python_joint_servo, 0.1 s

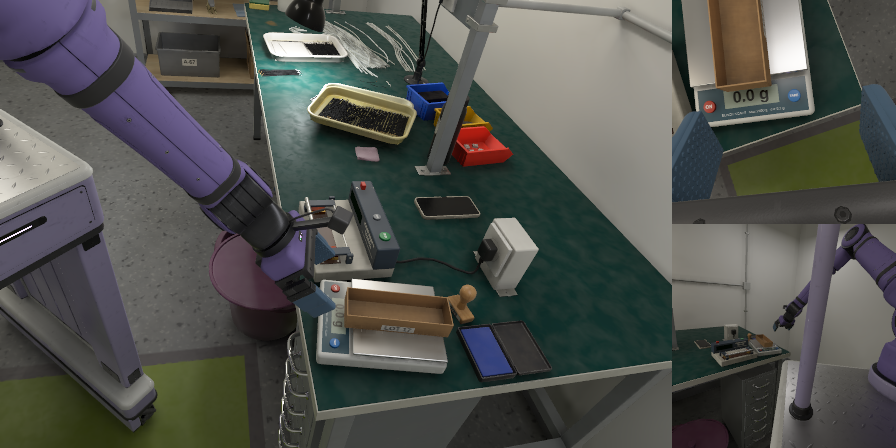R joints -10 51 33 109 -136 26 -59, 808 328 949, 56 36 -75, 55 -83 1, 94. Camera 1014 -68 1453, -34 67 -66, 83 54 13
arm.servo_j([-0.181, 0.888, 0.569, 1.907, -2.373, 0.459, -1.033])
arm.gripper.move(0.094)

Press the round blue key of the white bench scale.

finish()
